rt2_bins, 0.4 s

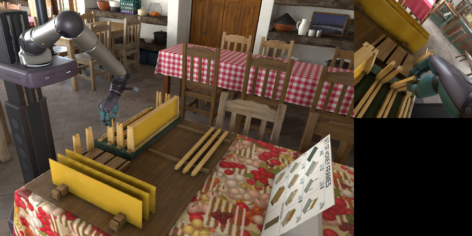R 436 58 905, -2 -3 -100, 2 -100 3, 5, tips 14 36 124, 24 55 125, 5 55 126, -10 43 56, -22 42 51. Base. Camera 1234 -802 1526, -41 79 -45, 88 48 5

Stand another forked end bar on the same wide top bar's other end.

0 128 128 125 128 128 128 255 126 119 132 129 133 130 128 132 131 128 128 128 128 128 128 128 128 128
